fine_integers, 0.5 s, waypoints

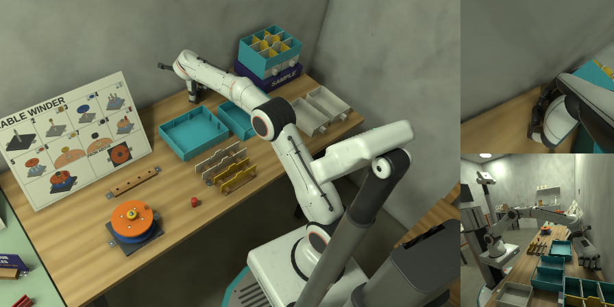R 851 44 783, 1 0 -100, 65 -76 1, 10, tips 24 43 154, 25 87 156, 9 61 95, -14 57 85, -30 57 76. Base. Camera -264 582 1913, 54 -35 -77, -47 -88 7
85069,4361,78315,29450,10824,97,1022,2425,4278,15430,2513,8711,15599,939,6148,9541,-1365,5714,8522,-2961,5720,7646,0,0,0

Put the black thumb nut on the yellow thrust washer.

81826,7444,83632,27938,13155,1769,0,2546,4818,15268,2601,8171,15388,941,6387,8924,-1472,5996,7958,-3008,5851,7242,-19,4,0
